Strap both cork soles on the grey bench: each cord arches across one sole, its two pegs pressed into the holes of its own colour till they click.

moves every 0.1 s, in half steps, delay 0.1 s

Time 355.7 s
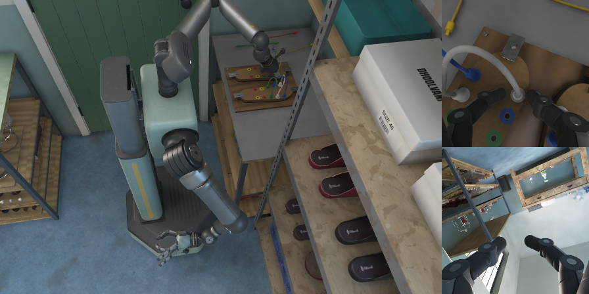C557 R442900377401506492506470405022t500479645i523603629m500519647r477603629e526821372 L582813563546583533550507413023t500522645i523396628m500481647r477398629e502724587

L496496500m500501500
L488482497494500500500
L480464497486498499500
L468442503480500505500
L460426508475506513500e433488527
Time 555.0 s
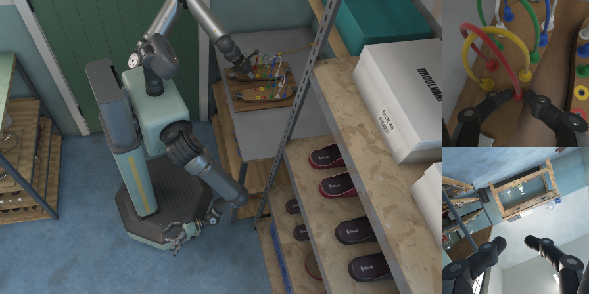C557 R449918391406506467530470409022t500479645i523603629m500519647r477603629e530839407 L551811561547582533541513410011t500519645i523397629m500491647r477398630e470716581

Lt500475488i500504504m500535476r500504503
Li500507506r500507506
Lt500476488i500507506m500534477r500507505
Lt500475487i500506505m500534476r500505504
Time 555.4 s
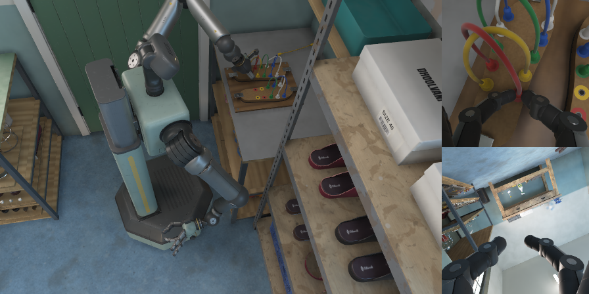C557 R449918391406506467530470409022t500479645i523603629m500519647r477603629e530839407 L551811561547582533541512410005t500516644i523403634m500494645r477406636e470716581

Li500507505m500535475r500504503
Li500506504r500506504
Lt500478489i500505504m500533478r500503502
L496506500t500485493i500505503m500524485r500502501
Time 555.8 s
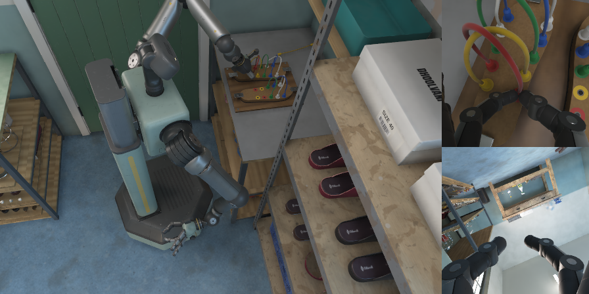C557 R449918391406507467530470409022t500479645i523603629m500519647r477603629e530839407 L550810561547582533541512410000t500511642i523410639m500496644r477412640e470715581

L496512502t500488495m500524485
L496516502t500487494i500501501m500525484
L496522502t500486494i500500499m500526484
L496528502t500485493i500499499m500527482
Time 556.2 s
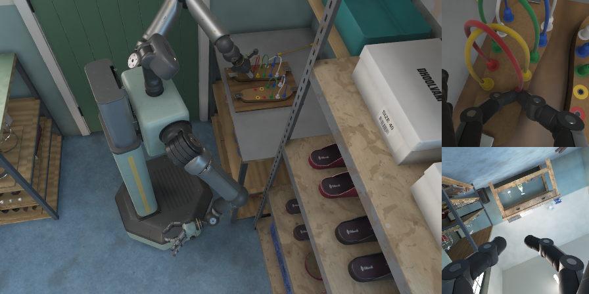C557 R449918391406507467530470409022t500479645i523603629m500519647r477603629e530839408 L550811561548581533541512410000t500510642i523412641m500496644r477412640e470715582

L498532504i500497498m500528482
Lt500484492i500500499m500530480
Li500501500m500531479r500499499
Lt500483492i500501500m500532478
Lt500482491i500501500m500532477
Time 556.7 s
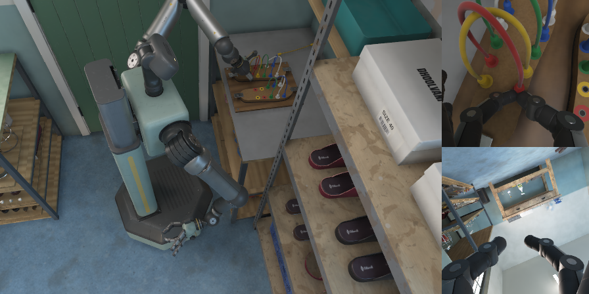C557 R449918391406507467530470409022t500479645i523603629m500519647r477603629e530839408 L550813561548581533541512410000t500510641i523413640m500496645r477411639e471717582

L502514502m500533476r500502501
L498514502t500481490i500501501m500534475
L494514500m500535474
L490514498t500480489m500536473r500502501
L490514496t500479489i500501501m500537472r500502501
L494510498
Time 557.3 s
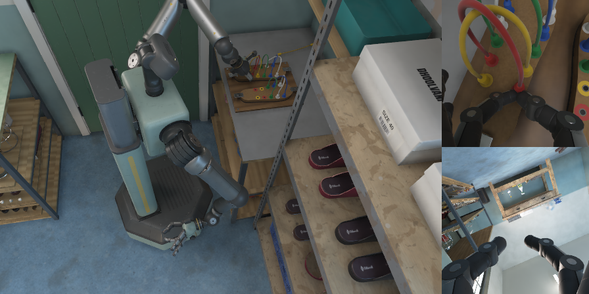C557 R449918391406506467530470409022t500479645i523603629m500519647r477603629e530839408 L549814561548581533541512410000t500510641i523413641m500497645r477413641e471717582

Lt500483491i500501501m500532477
Lt500503502i500484488m500503499r500484488
Li500486490r500486490
Li500489492r500489493
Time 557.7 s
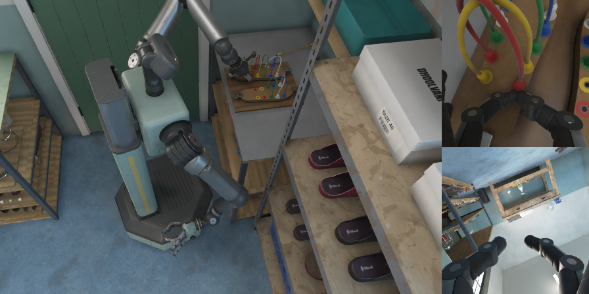C557 R449918391406506467530470409022t500479645i523603629m500519647r477603629e530839407 L548814560548582533541512410000t500509641i523404635m500496645r477405634e471717582

L498502500t500505502i500495496m500500499r500496497
L498498500t500509503i500497497m500491501r500497498
L498494498t500512503i500497497m500485501r500498498
L498490498t500512503i500497498r500496496
